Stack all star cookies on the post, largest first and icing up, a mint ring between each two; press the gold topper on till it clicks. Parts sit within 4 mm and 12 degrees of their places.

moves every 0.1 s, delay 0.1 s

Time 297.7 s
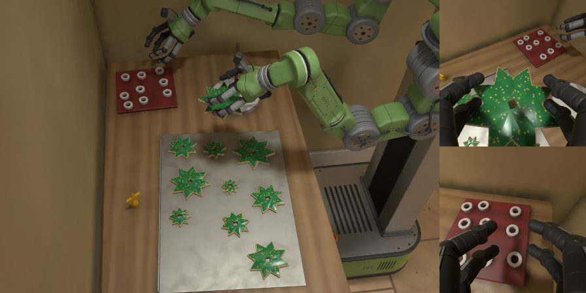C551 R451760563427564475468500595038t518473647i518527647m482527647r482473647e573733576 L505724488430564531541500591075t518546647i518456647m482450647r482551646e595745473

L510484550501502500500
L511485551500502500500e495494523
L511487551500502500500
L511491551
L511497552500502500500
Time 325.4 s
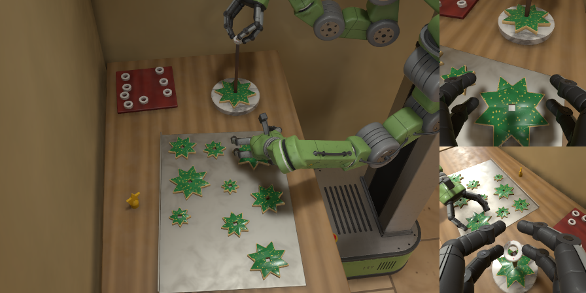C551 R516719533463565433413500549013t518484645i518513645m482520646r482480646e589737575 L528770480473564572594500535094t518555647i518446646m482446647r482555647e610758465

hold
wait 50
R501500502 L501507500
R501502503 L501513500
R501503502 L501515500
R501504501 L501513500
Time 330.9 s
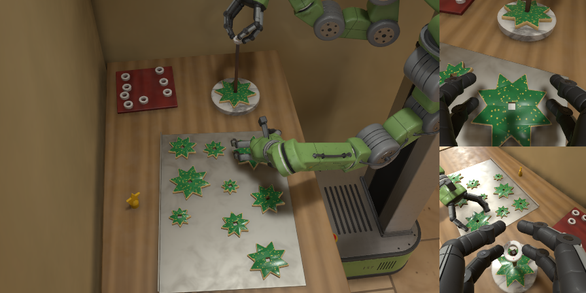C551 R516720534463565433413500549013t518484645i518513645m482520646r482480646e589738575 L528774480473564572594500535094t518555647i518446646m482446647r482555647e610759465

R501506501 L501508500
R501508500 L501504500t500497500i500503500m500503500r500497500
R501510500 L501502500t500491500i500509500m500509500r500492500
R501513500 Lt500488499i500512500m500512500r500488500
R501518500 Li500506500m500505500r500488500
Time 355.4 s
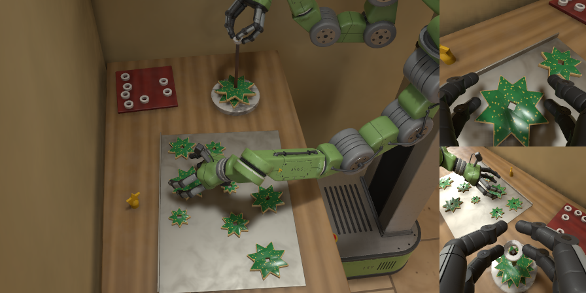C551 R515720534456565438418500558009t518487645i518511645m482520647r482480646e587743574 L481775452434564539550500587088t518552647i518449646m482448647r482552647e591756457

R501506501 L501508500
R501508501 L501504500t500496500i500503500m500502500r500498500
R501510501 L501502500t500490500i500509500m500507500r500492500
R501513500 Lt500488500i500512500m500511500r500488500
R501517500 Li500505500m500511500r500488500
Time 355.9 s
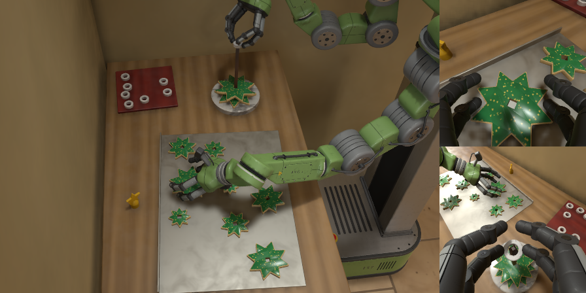C551 R516726534456565438418500558009t518487645i518511645m482520647r482480646e589747574 L481777452433564538550500587071t518543647i518456646m482453647r482547647e591756458

R501522500m500493498 Li500505500m500505500r500495500
R501530501 Lt500507500
R501536501 Lt500505500i500507500m500507500r500493500
R501539500 L501499501
R501539500 L501495501
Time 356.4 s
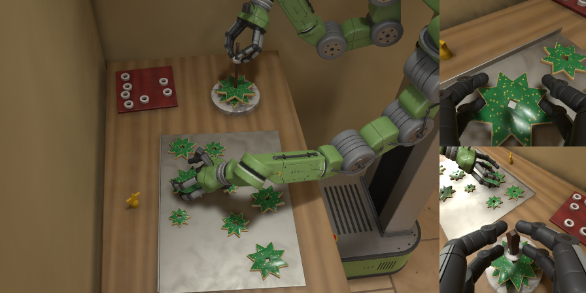C551 R516741534456565438419500558009t518487645i518511645m482520647r482480646e594756574 L481777452433564538550500587066t518544647i518463646m482454647r482545647e591756457

R501539501 L501486501
R501538501 L501477502500501500500t500501500i500500499m500506500r500494500
R502533501 L503472506500503500500t500501500m500507500
R502527501 L506470512500505500500t500499500r500493500
R501518500 L507471516500507500500t500499500
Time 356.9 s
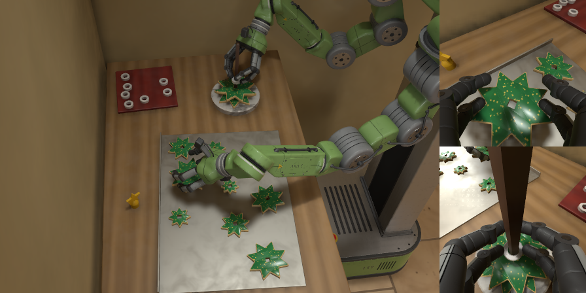C551 R516762534456565438418500558009t518487645i518511645m482520647r482480646e605768574 L482766454435564541553500585064t518545647i518465646m482455647r482545647e589752457

R501511500t500499500i500501500 L508473520500507500500i500500501
R501505501t500496501i500504501m500497499r500503499 L509474522500507500500
Rt500491501i500510502m500502500r500497500e500499500 L510476523500507500500e497495504
Rt500488501i500514502m500506500r500494500 L510477524500507500500i500501500
R501499500m500507500r500493500 L510477524500506500500
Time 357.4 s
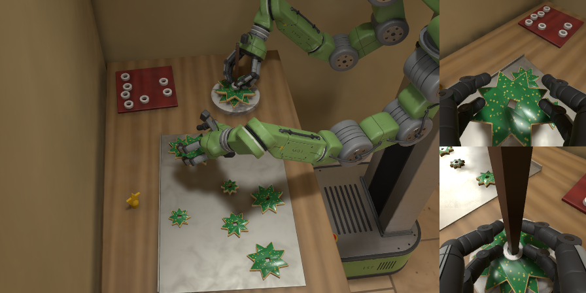C551 R516765534456565438418500558026t518478646i518520646m482522647r482477646e606769574 L487752467441564549564500577064t518544647i518465646m482455647r482544647e588748459

R501495500m500506500 L510478524501506500500
R501491501i500503500r500498500 L511478525501507500500
R501488501m500501500 L511478525500507500500
R502486501 L511478525500507500500
R506487508m500499500 L511479525500507500500
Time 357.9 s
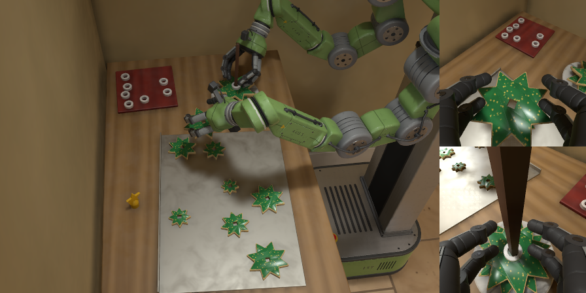C551 R516761534456565438418500558038t518473646i518527647m482528647r482473646e605767574 L492740480447564556573500569063t518544647i518465646m482455647r482544647e587743463

R511487516 L511479525500507500500
R518484525 L511479525500507500500
R520480532500501500500 L511479526500507500500
R509480535500503500500 L511480526500506500500
R493485532500503500500 L511480526501506500500
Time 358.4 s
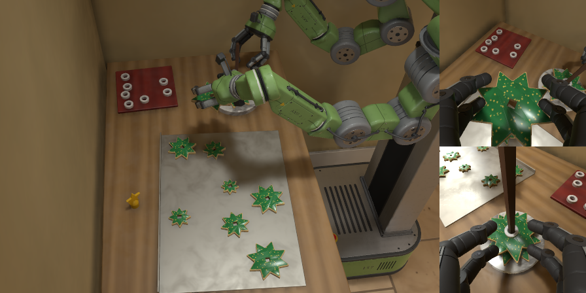C551 R523752548454564439420500560038t518473646i518527647m482527647r482473646e608763577 L498729494454564562581500559063t518544647i518465646m482455647r482544647e586737467

R473495520500503500500 L511482527501507500500
R458505506500504500500 L510483527500507500500
R452510497500504500500e483500501 L511484527500507500500e495492509
R451512494500504500500 L512484528500507500500e495493510
R453512492500504500500 L513486528500507500500
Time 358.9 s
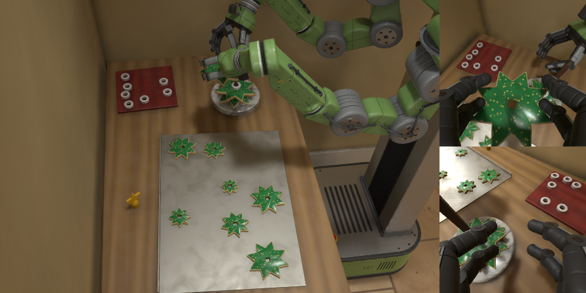C551 R504754553451564441423501564038t518473646i518527647m482527647r482473646e597759579 L503721508462564567587500550063t518544647i518465646m482455647r482544647e585732471

R453513491500504501500 L514489529500506500500
R453513492501504501500 L514492530501506500500
R453513492501504501500 L513496531500507500500
R452514492500504502500 L513500531500507500500
R453515494500504502500 L513503529500507500500
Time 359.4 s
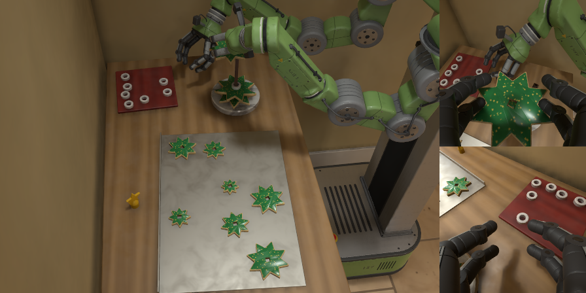C551 R477761549449565444427501568038t518473646i518527647m482527647r482473646e579756578 L510717525470564571592500539063t518544647i518465646m482455647r482544647e585730478

R459514498500504501500 L512504525500506500500
R467513500500504501500 L510503521501505500500
R477510501501504501500 L507502514501504500500
R486507501501503501500 L505502508
R494503501500502501500
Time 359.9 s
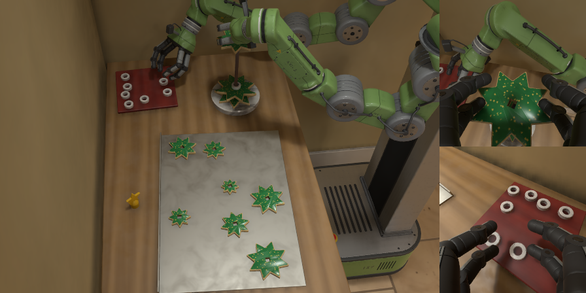C551 R458768549445565447431501573038t518473646i518527647m482527647r482473646e567751578 L515719537477564573595500530063t518544647i518465646m482455647r482544647e586731483

R499500500
L502499499
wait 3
R501499499
hold
R501499499
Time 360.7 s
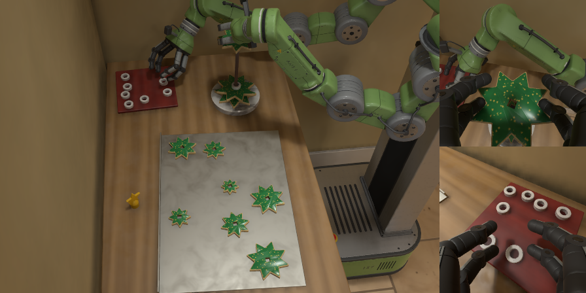C551 R457769549444564448432500573038t518473646i518527647m482527647r482473646e566751578 L516719537477564573595500530063t518544647i518465646m482455647r482544647e587731483

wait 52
R501500499
R500506500 L502502499
R500512500 L502506499
R501513500 L502508499
R501512500 L502508500
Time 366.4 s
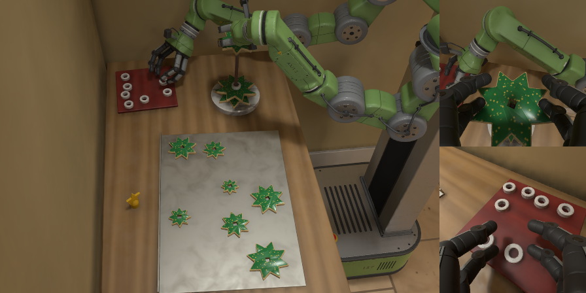C551 R456773549444565448432500573038t518473646i518527647m482527647r482473646e566752578 L516722537477564573595500530063t518544647i518465646m482455647r482544647e588733483

R501508500 L502510500
R501504500t500502500i500497500m500497500r500502500 L501512499
R501501500t500508500i500491500m500492500r500508500 L501518499
Rt500511500i500489500m500489500r500511500 L501526500
Rt500502499i500496499m500496499r500504499 L501536500
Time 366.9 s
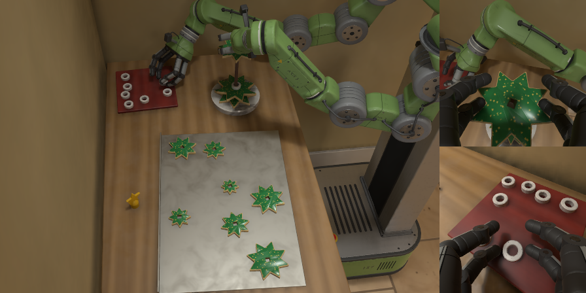C551 R456776550444564448432500573027t518478646i518522647m482523647r482477646e567753578 L516730537477564573595500530063t518544647i518465646m482455647r482544647e589737483

Rt500503499i500494498m500493498r500506498 L502543499
L502547499
Rt500504500i500495499m500491498r500507499 L501546500
Rr500507498 L501541500
Rm500492498 L501533499
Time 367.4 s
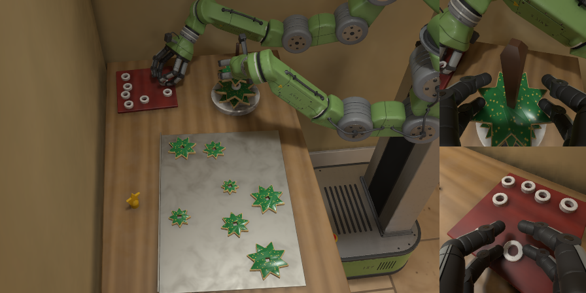C551 R456776549444564448432500573013t518484646i518513645m482520646r482479646e567753578 L516756537477564574595500530063t518544647i518465646m482455647r482544647e598752482

Rr500507498 L501522499
Rt500500499e499498500 L501513500e500508500
Lt500502500i500496500m500504500r500497500
Lt500505500i500489501m500498500r500503500
Lt500507500i500484500m500494500r500507500
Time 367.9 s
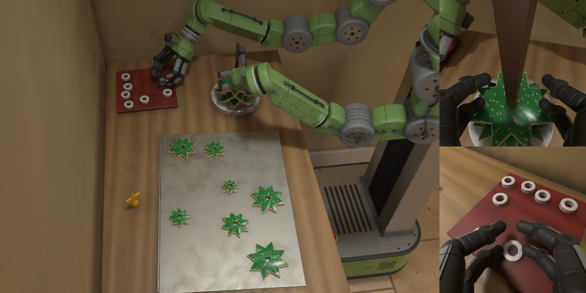C551 R456776549444564448432500573012t518485645i518513645m482520646r482480646e567753578 L516763537477564573595500530069t518546647i518461647m482454647r482545647e599756481

Lt500506500i500487500m500493500r500507500
hold
Lm500498500
L501500499
hold
hold
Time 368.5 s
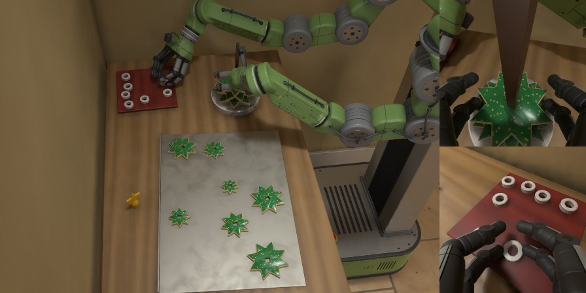C551 R456776549444564448432500573012t518485645i518513645m482520646r482480646e567753578 L516763537477564573595500530088t518552647i518448647m482448647r482552647e599756481

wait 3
R501499499
R501497499
R501493499 L501498500
R501485500 L501492500
R502479499500499501500i500501500m500493498r500506498 L502486500
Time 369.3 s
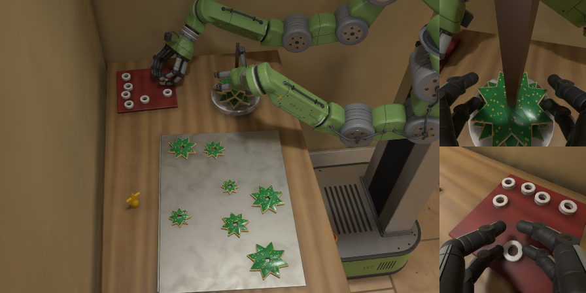C551 R456774549444565448432500573012t518485645i518513645m482520646r482480646e567752578 L516762537477564573595500530088t518552647i518448647m482448647r482552647e599756481

R506474498i500500499r500507498 L502484500
R510471497500498500500i500499500 L502484498
R515472496 L504490489
R518473496500497500500 L507497477
R520474494 L510500465
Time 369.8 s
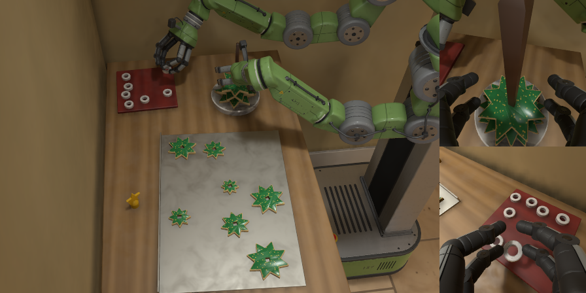C551 R462759548445564446430500571011t518485645i518512645m482520646r482480646e568748578 L517756533477564573595500530088t518552647i518448647m482448647r482552647e599753480

R521475494500498500500 L510501456500499500500t500497500i500502500m500502500r500498500
R522477493500497500500 L509503450500497499500t500496500i500504500m500503500r500497500
R522477494500497499500e505497499 L508503448500494499500t500493500i500507500m500507500r500493500
R523478494500497499500e504498499 L508503448499493500500t500501500i500501500m500501500r500499500
R523478494500497500500 L508504448499493500500t500498500i500505500m500505500r500495500e509502487
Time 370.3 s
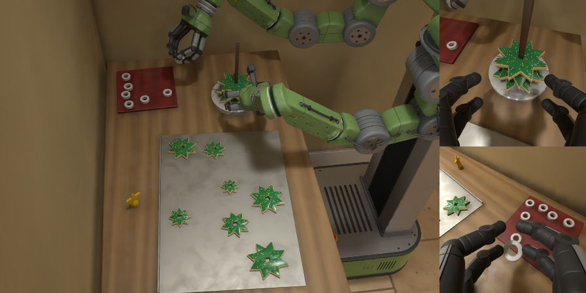C551 R474746545448564444427500568011t518485645i518512645m482520646r482480646e572747577 L521757506471564571593500537078t518547647i518453647m482453647r482547647e607754472

R523478494500497500500 L507504447500493500500t500502500i500498500m500498500r500502500e506504487
R523478493e501496499 L506504447500493500500e505500487
R524479493500498499500 L506505447500493499500e504497487
R524479494500497500500 L506505447500493499500
R524479494500497500500 L507504447499493500500
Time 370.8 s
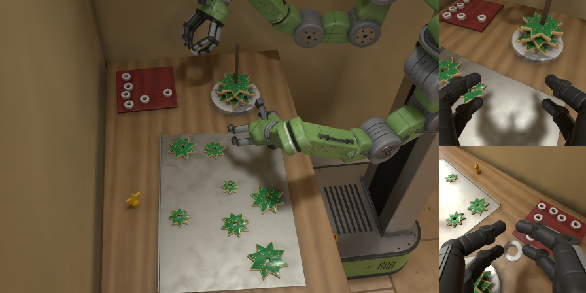C551 R485735541450564442424500566011t518485645i518512645m482520646r482480646e575746576 L524759479463564568588499548081t518549647i518452647m482451647r482549647e610754466

R524480494500497499500 L507504448499493500500
R524479494500497500500 L506503448499493500500
R524480494500497500500 L506503448499493500500
R525481494 L506504448500493500500
R526481494500498499500 L506504448500493500500e495499479
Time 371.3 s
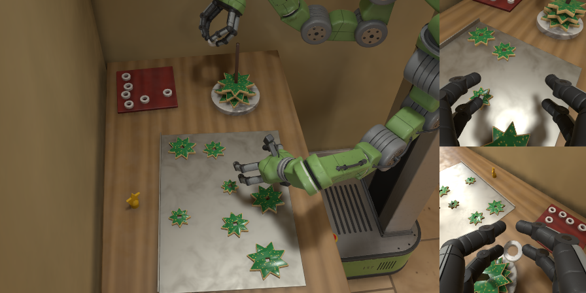C551 R498724538452564440421499562011t518485645i518512645m482520646r482480646e580742575 L527762450455564562581500559082t518549647i518451647m482451647r482549647e610751458

R527483493500497499500e506495498 L506504448499492500500
R527487493500497500500e503501498 L506504448499492500500e497500487
R524494494500497500500e507503498 L506504448499493500500e496492476
R520500496 L506505449499493500500
R515503497 L506505449499492500500
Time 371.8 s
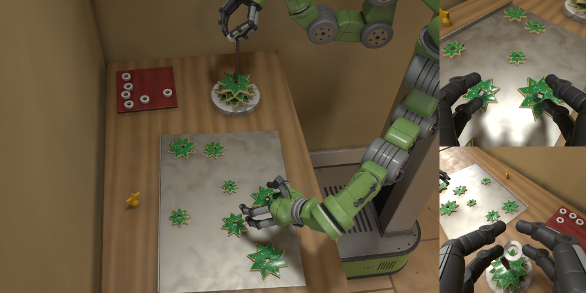C551 R512718534455564438419499559011t518485645i518512645m482520646r482480646e584741574 L529764420447564556572500569082t518549647i518451647m482451647r482549647e608749445

R510502499500499499500 L506507450500492500500
R504501500 L505508455499493500500
L504509464499494500500
R501500501 L502508475499494500500
L502506485499495500500
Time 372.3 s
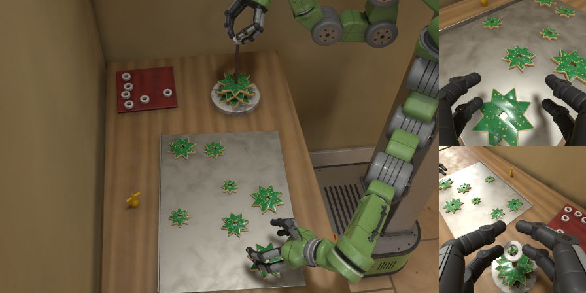C551 R515719533456565438418500558011t518485645i518512645m482520646r482480646e587742574 L532769395440564548562499578082t518549647i518451647m482451647r482549647e607746430

L502503494499497500500
hold
hold
hold
hold
hold
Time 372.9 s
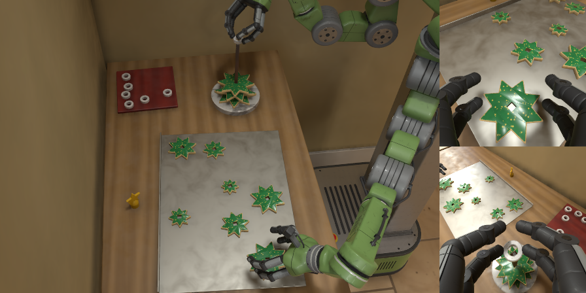C551 R515719533456565438418500558011t518485645i518512645m482520646r482480646e587742574 L532771393439564546560500580082t518549647i518451647m482451647r482549647e608746430

R501500503 L500498503
hold
hold
hold
hold
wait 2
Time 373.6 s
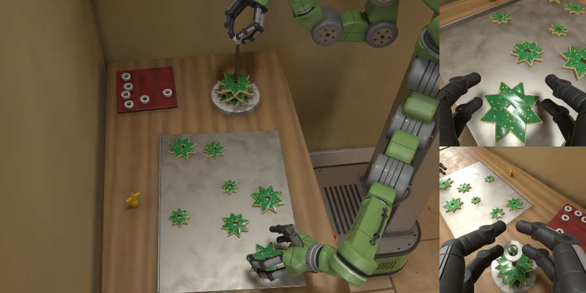C551 R515719534456565438418500558011t518485645i518512645m482520646r482480646e588742574 L532770393439564546560500580082t518549647i518451647m482451647r482549647e608746430

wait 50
R501502502 L501506501
R501505503 L501513500
R501508502 L501514500
R501509501 L501511500
R501510501 L501508501
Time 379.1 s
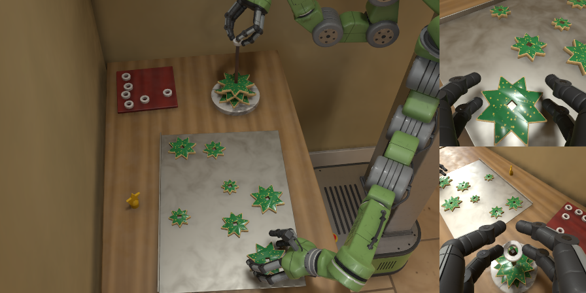C551 R515722534456565438418500558011t518485645i518512645m482520646r482480646e588743574 L532776393439564546560500580082t518549647i518451647m482451647r482549647e608748430

R501513502 L501504501t500497500i500503500m500502500r500498500
R501519502 Lt500491500i500508500m500508500r500492500
R501524501 Lt500488500i500512500m500511500r500489500
R501534501 Li500505500m500511500r500488500
R501541501 Li500505500m500505500r500495500
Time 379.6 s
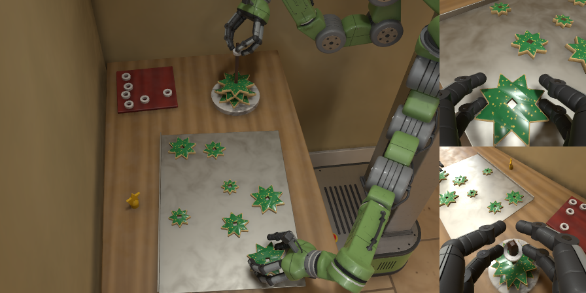C551 R515733534456565438418500558011t518485645i518512645m482520646r482480646e592750574 L532777393438564546560500580063t518539647i518460647m482457647r482543647e608749430

R500544501 Lt500499500
R500543501 L501501502t500498499i500507499m500507499r500493499
R501538501e510511500 L501498502e499503500
R501530501e508505500 L501492502t500496499i500506499m500509499r500491499e499501499
R501521501 L500480504t500497500
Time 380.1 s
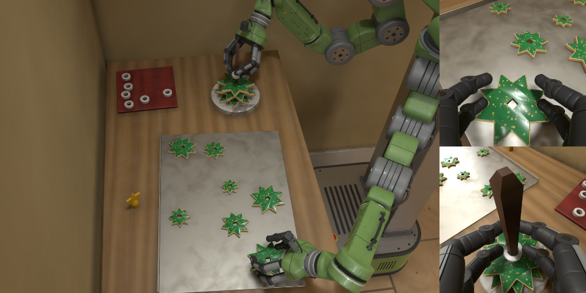C551 R515755534456565438418500558011t518485645i518512645m482520646r482480646e602762574 L532777393439564546560500580052t518535646i518467646m482458647r482542646e608750430

R502512501499500501500i500501500 L500471508t500499500i500501500m500508499r500492499
R502505502t500497501i500504501m500496499r500504499 L499469520500501500500t500499500i500501500
Rt500492502i500510502m500502500r500498500 L497470532500502500500m500509499
Rt500489502i500514502m500506500r500494500 L495473539500502500500r500492500
R501499501m500507500r500494500 L495476541500502500500
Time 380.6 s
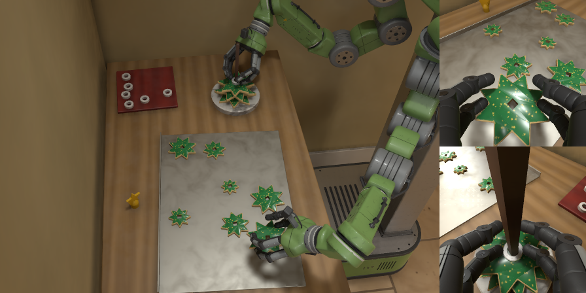C551 R515760534456564437418500558027t518477647i518520646m482522647r482477646e605765574 L530761406439564547561500579047t518532646i518469646m482459646r482542646e608746437

R501495501m500507500r500495500 L496479542500503500500
R501491501m500503500r500498500e498497500 L496480544501503500500e501501520
R501488501 L495480544501503500500e500502519
R501486501m500499500 L495480544
R503482505 L495481544501503500500
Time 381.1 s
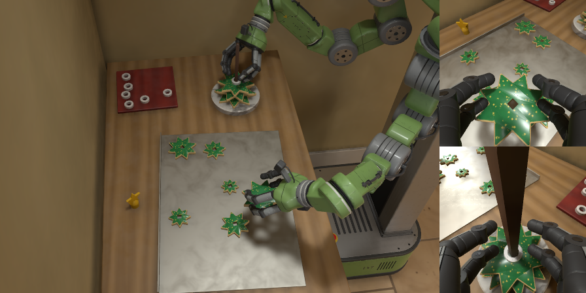C551 R515756534456564437418500558037t518473647i518527647m482528647r482473646e604763574 L527750429441565549564500577047t518532646i518470646m482459646r482542647e610746449

R507476509 L496482544501503500500
R510466514 L496482544500503500500e499503515
R512457517 L496482544e496506513
R511452518500499500500 L495483543500502500500
R507451518500498500500e494482503 L495483544501503500500e494503511
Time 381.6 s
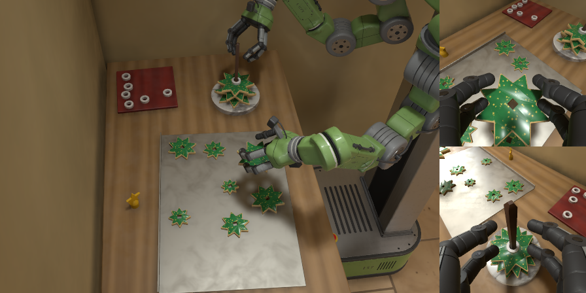C551 R520738541456564437418500558037t518473647i518527647m482527647r482473646e602755576 L525741451443565551567500575047t518532646i518470646m482459646r482542647e609747456

R493454515500498500500e459478510 L496483544501503501500e494502510
R476461510501497499500e448477510 L495483543e494500512
R460479503e453481505 L494484543500502500500e493497512
R452497495500498500500e459491500 L495484544500503500500
R450508489e478497499 L497483543501503500500e487500511
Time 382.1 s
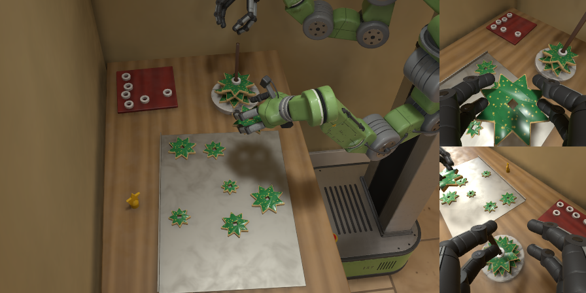C551 R508721546459565436416500554037t518473647i518527647m482527647r482473646e582741580 L522733475445565553570500572047t518532646i518470646m482459646r482542647e606747463

R450513488499499501500e491496496 L497483543501502500500e485499511
R450517487500499502500 L497483543500502500500
R450520488501499501500 L497484544500503501500
R452525488500499501500 L496486544
R456531489499499502500 L495486544501502500500
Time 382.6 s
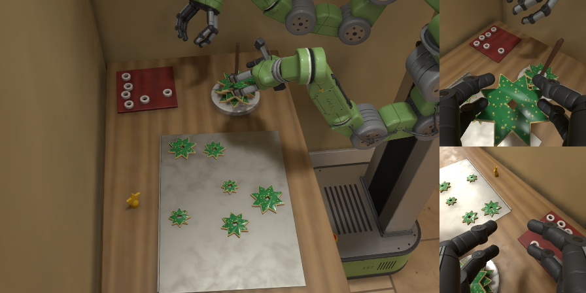C551 R480729539462565434414501551038t518473647i518527647m482527647r482473646e567735578 L519724499447564555573500569047t518532646i518470646m482459646r482542647e600745470

R470540491500499502500 L496486544501502500500
R485547495500499502500e498512497 L497487544500502500500e484494519
R493552499500499502500 L497490544500502501500e486494520
R495554501500499501500 L497494544500502501500
R490547501 L497499538501502500500
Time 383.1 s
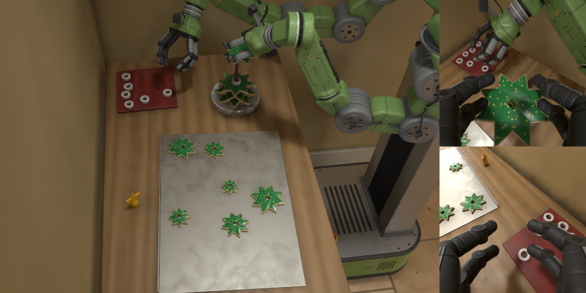C551 R467756536464564432412501547038t518473647i518527647m482527647r482473646e562742576 L516718526450565557575500566047t518532646i518470646m482459646r482542647e592740483

R484536501500499501500 L496502530501502500500
R485525501 L498503520
R490516500 L500502512
R497507499 L502500505
Re493518500
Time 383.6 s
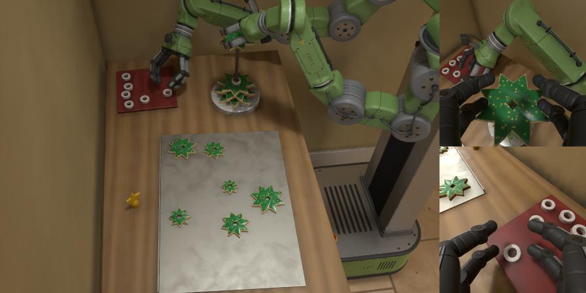C551 R461769537465564432411500546038t518473647i518527647m482527647r482473646e559743577 L515719537451565559576499564047t518532646i518470646m482459646r482542647e591740488

Re493517500
R501499499500499500500
hold
hold
hold
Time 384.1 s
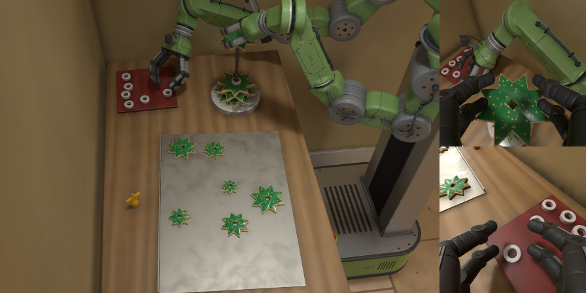C551 R461769537465564432411500545038t518473647i518527647m482527647r482473646e559743577 L515719537451564559577499564047t518532646i518470646m482459646r482542647e591740488

hold
R502498499 L502499499
L502499498
hold
R501499499
hold
